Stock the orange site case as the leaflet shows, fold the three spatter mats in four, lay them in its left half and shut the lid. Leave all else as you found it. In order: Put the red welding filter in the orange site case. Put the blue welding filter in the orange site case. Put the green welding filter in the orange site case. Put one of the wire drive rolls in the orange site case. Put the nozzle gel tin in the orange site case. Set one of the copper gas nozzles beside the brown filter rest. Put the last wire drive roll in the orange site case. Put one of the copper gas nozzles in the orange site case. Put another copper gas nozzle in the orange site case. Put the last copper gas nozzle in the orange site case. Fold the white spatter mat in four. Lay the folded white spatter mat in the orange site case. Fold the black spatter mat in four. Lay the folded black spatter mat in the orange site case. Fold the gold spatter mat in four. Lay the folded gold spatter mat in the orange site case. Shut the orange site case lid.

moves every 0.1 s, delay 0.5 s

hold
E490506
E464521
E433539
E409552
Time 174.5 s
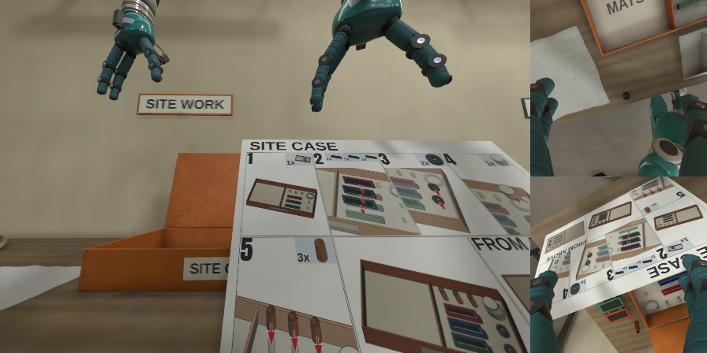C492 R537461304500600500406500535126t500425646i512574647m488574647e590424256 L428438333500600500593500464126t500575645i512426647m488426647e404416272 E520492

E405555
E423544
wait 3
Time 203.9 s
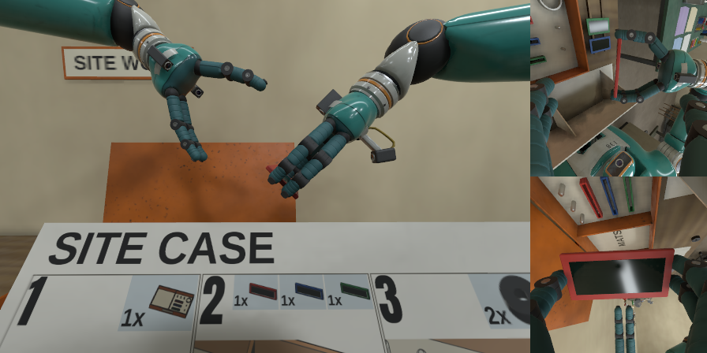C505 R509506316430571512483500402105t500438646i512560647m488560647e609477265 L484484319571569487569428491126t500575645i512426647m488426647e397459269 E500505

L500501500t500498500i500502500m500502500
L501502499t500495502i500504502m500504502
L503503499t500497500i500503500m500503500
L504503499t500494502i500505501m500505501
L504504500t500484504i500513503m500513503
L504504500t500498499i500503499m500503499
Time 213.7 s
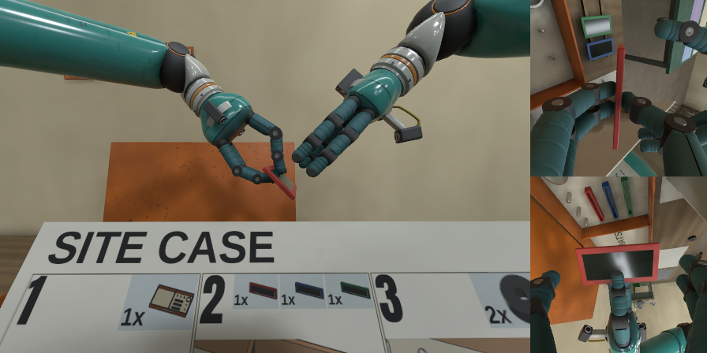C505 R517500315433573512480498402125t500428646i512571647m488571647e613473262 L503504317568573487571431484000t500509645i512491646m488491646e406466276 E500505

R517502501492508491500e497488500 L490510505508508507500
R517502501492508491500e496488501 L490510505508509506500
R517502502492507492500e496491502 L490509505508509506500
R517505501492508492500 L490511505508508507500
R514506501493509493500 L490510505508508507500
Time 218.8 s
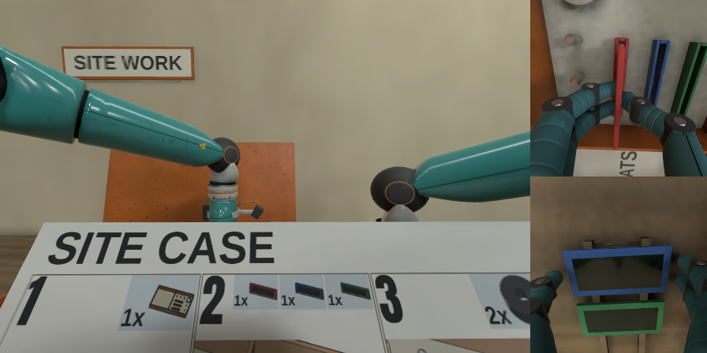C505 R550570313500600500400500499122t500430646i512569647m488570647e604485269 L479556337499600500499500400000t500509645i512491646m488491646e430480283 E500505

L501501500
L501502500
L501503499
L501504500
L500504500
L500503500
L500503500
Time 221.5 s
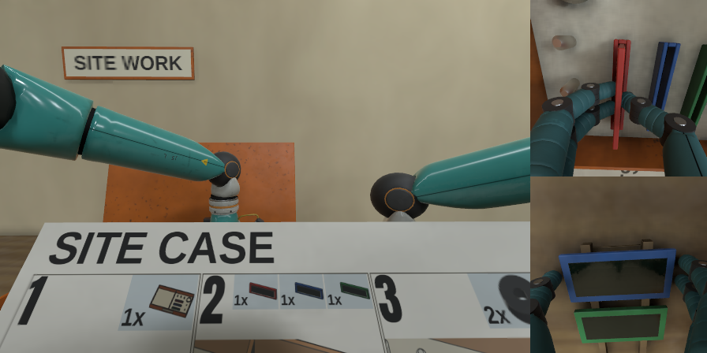C505 R550572313500600500400500499122t500430645i512569646m488569647e604486269 L479562337499600500499500400000t500509645i512492646m488491646e431484283 E500505

L500504499
L500506500
L500506500
L500507499t500482491m500516493
hold
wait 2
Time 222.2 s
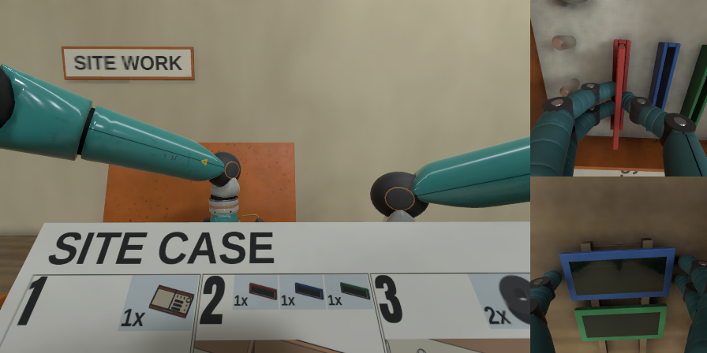C505 R550571313500600500400500499122t500430645i512569646m488569647e604486269 L479563337499600500499500400000t500509645i512492646m488491646e431485283 E500505

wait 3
R500498501 L500506500t500488495i500510496m500510496
Rt500505500i500495500m500497499 Lt500497499i500503499m500503499
Rt500512500i500487500m500489499 Lt500501500i500499500m500499500
R500499501t500512500i500488500m500489500 L500505499t500502500i500498500m500498500
Rt500509500i500495500m500490500 Lt500503500i500497500m500497500
Rt500498501i500498501m500499501 Lt500505500i500495500m500495500
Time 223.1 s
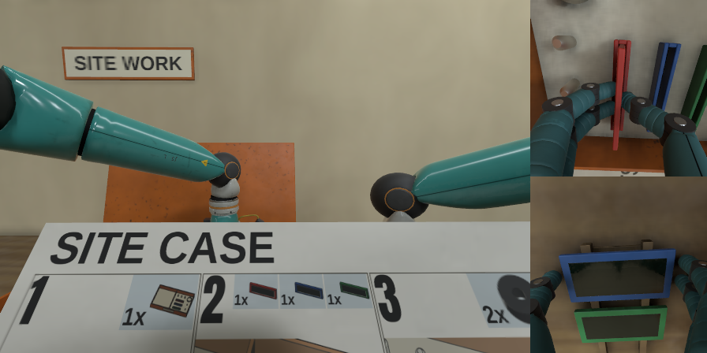C505 R550572313500600500400500499122t500430645i512569646m488569647e604487269 L479563338500600501499501400000t500509645i512492646m488491646e431485283 E500505

Rt500503502i500495501m500496501 L500500500t500509500i500492500m500492500
Rt500508503i500491502m500493502
Rt500511502m500492501
Rt500513501i500490501m500491501 Li500498501
hold
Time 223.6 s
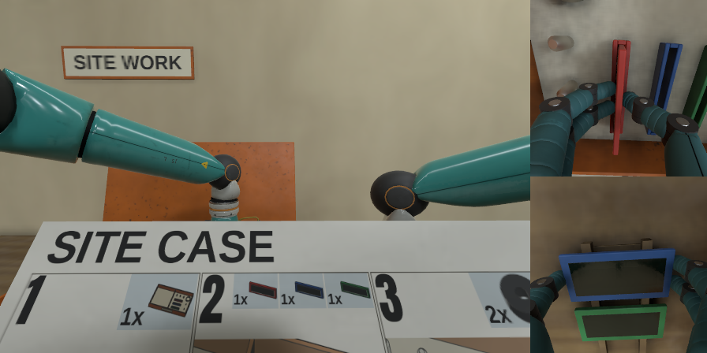C505 R550571313500600500400500499106t500437645i512561646m488561646e604486269 L479564337499600500499500400005t500512645i512489646m488489646e431485283 E500505

Rm500491501
Ri500490501
hold
hold
R500491500 L500491500i500499500m500499501
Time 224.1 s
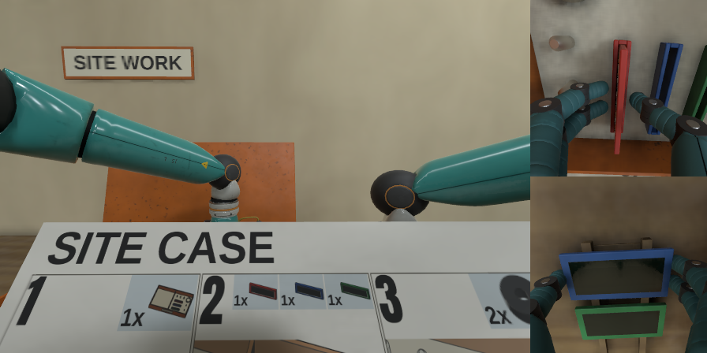C505 R550571313500600500400500499105t500437646i512560647m488560647e604486269 L479564337499600500499500400022t500520645i512481646m488481646e431485283 E500505

R500481501 L500481500500499499500t500502501i500498500m500498501
R500468501500499500500 L500468499500498499500
R499461500500498500500 L499462497500496500500t500502500i500498500m500498500
R497457501500496500500 L500457495500494500500
R495458500500494500500 L500459492499491500500t500502500i500498500m500498500
R494459500500493500500e499477500 L500462492499489499500t500501500
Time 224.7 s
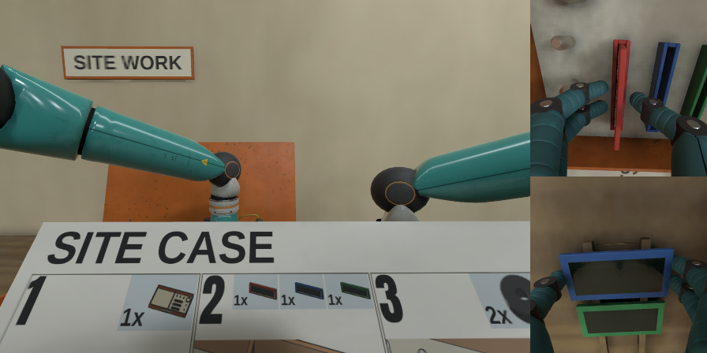C505 R550568313500600500400500499105t500437646i512559647m488560647e604485268 L479561337499600500499500400023t500520645i512481647m488480647e431484283 E500505

R494461500500492500500 L501465492498488498500
R492468500502491502500 L502471492497488496500
R490476500503490504500 L503477494497488494500t500501500
R489484500504489505500 L504480495496488493500
R487488500506488505500 L504481495496488492500
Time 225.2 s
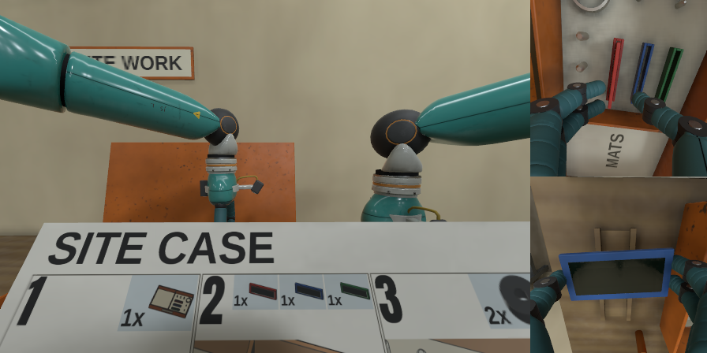C505 R549547313500600501400500492105t500437646i512559647m488560647e606475268 L479540335500600501511500401028t500523646i512478647m488478647e426473282 E500505

R487490500506488506500 L504482494496488492500
R487489500506488507500 L503482494496488492500i500499500m500499500
R487490501506488506500 L504482494496488493500
R487490501506488506500 L504482494496487493500
R487490500506488507500 L504482494496487492500
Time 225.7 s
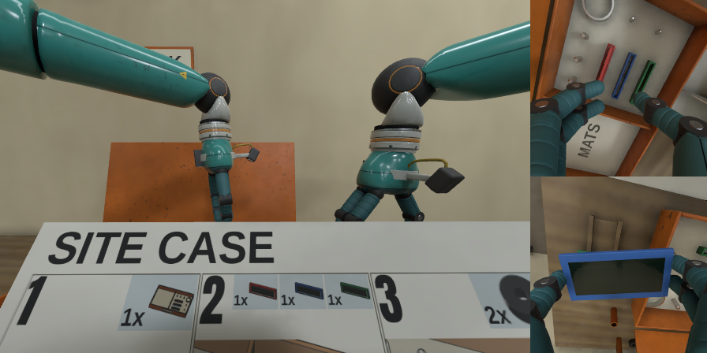C505 R544533313495600505403496476105t500437646i512559647m488560647e607468266 L480527331509600497531494405029t500524646i512477647m488478647e421466281 E500505

R487489500506488507500 L503482495497488492500t500501500
R487489500506488506500 L504482494497488492500
R487490501507488506500e503498497 L504482494496488492500
R487491501507488506500 L503482494496488493500
R487490501506488506500 L504483494496488493500i500499500m500499500
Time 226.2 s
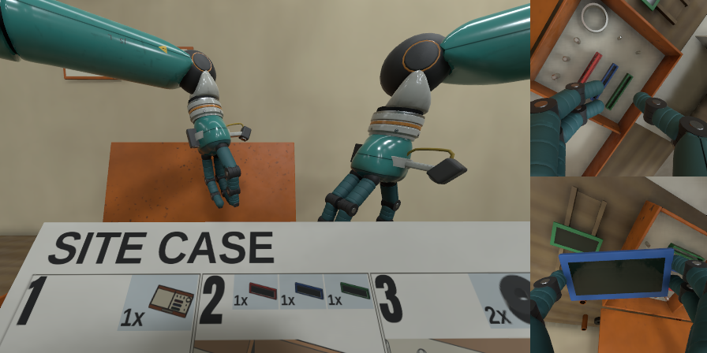C505 R536527314480597514413489452105t500437646i512559647m488560647e609468265 L483516328526597494552481417031t500524646i512476647m488477647e415463279 E500505

R487490500506488507500 L504482494496488492500
R487489501506488507500 L504483494496488492500e488493492
R487489501506488506500 L504484494496488493500
R487489501506488506500 L505485494495489493500t500501500
R487491501506488506500 L507491495493490493500
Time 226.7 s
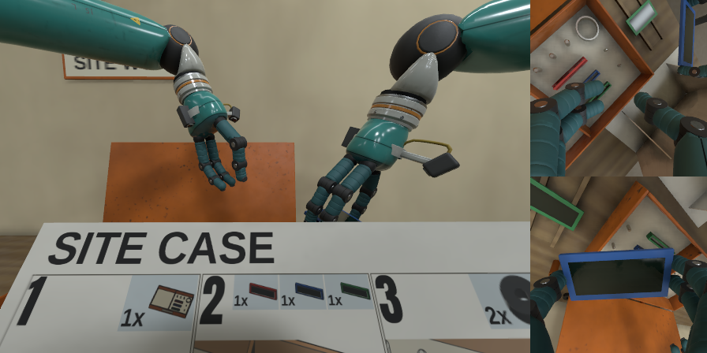C505 R529521314466592520428488432105t500437646i512559647m488560647e611468263 L485506325540592496566468432032t500525646i512476647m488477647e408461276 E500505

R487490501506488506500 L508495497491491493500m500499500
R487490501506488507500 L509498497489492493500
R487490501507488507500 L510500496489493494500t500501500i500499500
R487489501507488506500 L510500496489493494500
R488490501506488506500 L510500497489493494500
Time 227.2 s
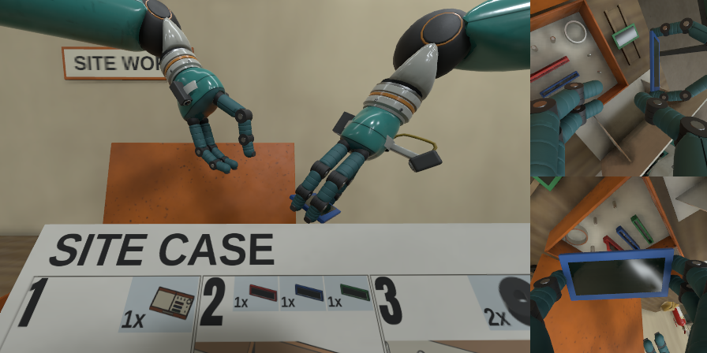C505 R521515315451585520447489416105t500437646i512559647m488560647e612470263 L488498321553585499574453451033t500526646i512476647m488476647e403458272 E500505

R488491501505489506500 L508501497490493494500
R490492501504491505500 L507500497492494495500
R493494501504493503500 L505499498494496497500
R495496500503495502500e498499502 L504500498496497498500
hold
